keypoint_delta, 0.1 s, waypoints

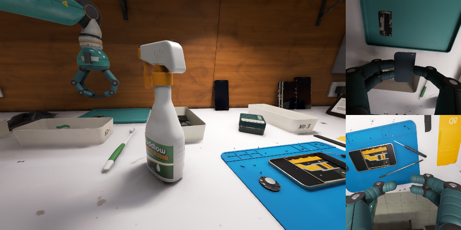R 373 64 177, 3 100 0, 100 -3 7, 24, tips 0 -21 129, 12 20 131, -12 20 131. L -251 70 434, -2 100 -1, 99 2 12, 32, tips 0 27 130, 12 -23 130, -12 -23 130. Base. Head 3 17. Camera 927, 0 30 96, 100 0 0

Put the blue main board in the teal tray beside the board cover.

R501501500493499500503500500t500499501i500500500m500500500 L502535542487499500516500504t500495498i500503499m500502499 B500500500 E501499
